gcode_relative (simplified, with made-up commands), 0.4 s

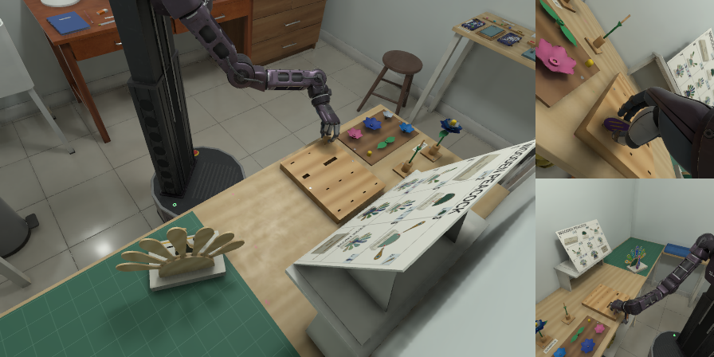R 576 -191 33, -1 -34 -94, 70 -67 24, 22, tips 12 22 104, 20 57 105, 5 57 105, -8 34 56, -18 33 50. Base. Camera 415 -1030 791, -2 63 -78, 99 13 8

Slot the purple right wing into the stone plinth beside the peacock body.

G91 G1 X-1.4 Y-0.4 Z-0.7 A0.0 B0.0 C0.0 S20.4
M100 (thumb) -0.1 2.7 -0.1
M100 (index) 0.0 -2.9 0.1
M100 (middle) 0.0 -2.0 0.0
